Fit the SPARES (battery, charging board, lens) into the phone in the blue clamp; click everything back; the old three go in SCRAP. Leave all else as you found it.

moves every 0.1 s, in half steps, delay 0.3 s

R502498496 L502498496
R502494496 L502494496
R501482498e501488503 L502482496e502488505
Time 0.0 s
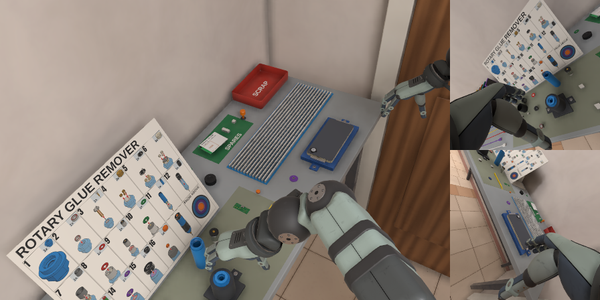C546 R602694453501600499402501522080t513490603i518589604m503590605r489590602e612610403 L490677340500600500598500479081t513510603i518411604m503411605r489410602e543610275

R501466498e501470503 L502468496e500470504
R502454496e501460503 L502454496e500460504
R502446496e503456499 L502446496e504456505
R502448496e503458499 L502448496e504458505
R502456496e502462501 L504458497e502462505
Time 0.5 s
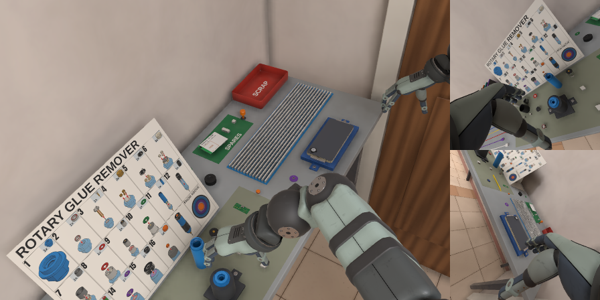C546 R602689453501600499402501522080t513490603i518589604m503590605r489590602e612606403 L490672340500600500598500479081t513510603i518411604m503411605r489410602e543606275

R501458498e501462503 L504460497e500464504
R501458498e501464503 L501460498e500464504
R502458496e501462503 L501458498e502462505
R502456496e501462503 L502458496e502460505
R502462496e502464505 L503462495e500462504
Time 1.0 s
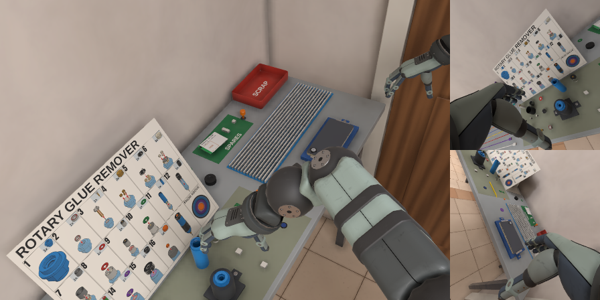C546 R602676453501600499402501522080t513490603i518589604m503590605r489590602e612594402 L491659340500600500598500479081t513510603i518411604m503411605r489410602e543594275

R502476496e502474505 L503474495e497472505
hold
hold
hold
hold
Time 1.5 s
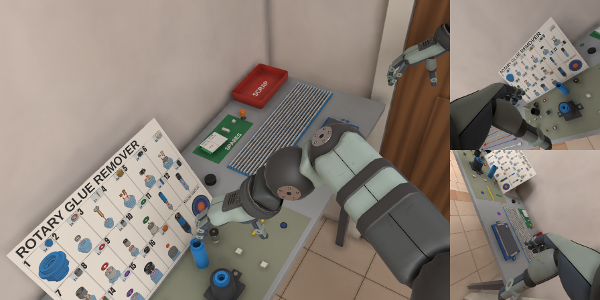C546 R602667453501600499402501521080t513490603i518589604m503590605r489590602e612584403 L491650340500600500598500479081t513510603i518411604m503411605r489410602e543583275

hold
hold
Le488516501
L501498498e478528499
L501500498e478530499
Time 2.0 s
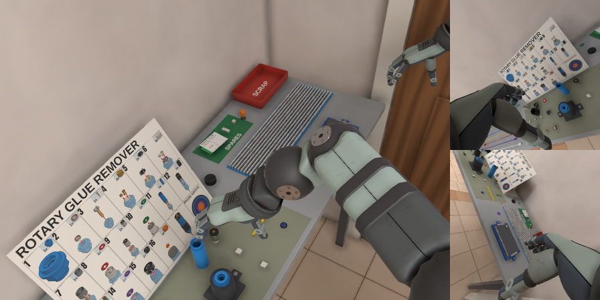C546 R602668453501600499402501522080t513490603i518589604m503590605r489590602e612583403 L490651340500600500598500479081t513510603i518411604m503411605r489410602e543583275

Le481528501
hold
hold
Le500508504
hold
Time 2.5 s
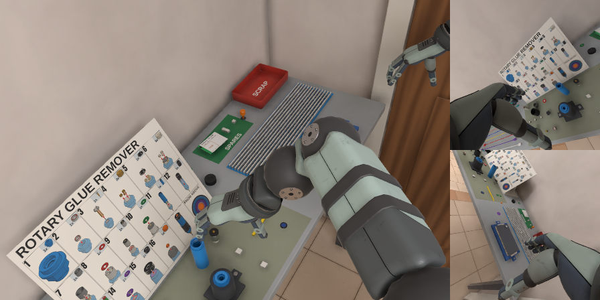C546 R602668453501600499402501522080t513490603i518589604m503590605r489590602e612583403 L490651340500600500598500479081t513510603i518411604m503411605r489410602e538588274

hold
hold
B504497496
B511490488
B518484481
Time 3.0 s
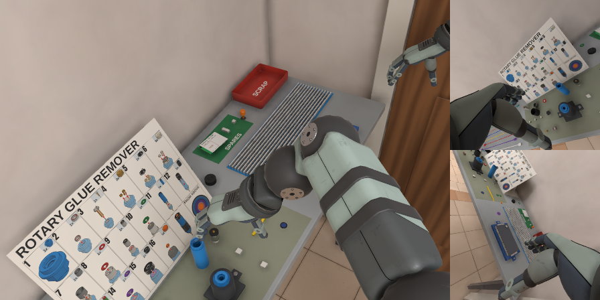C546 R602668453501600499402501522080t513490603i518589604m503590605r489590602e612583403 L490651340500600500598500479081t513510603i518411604m503411605r489410602e537590274

B517485482
hold
B502498498
hold
B501499499
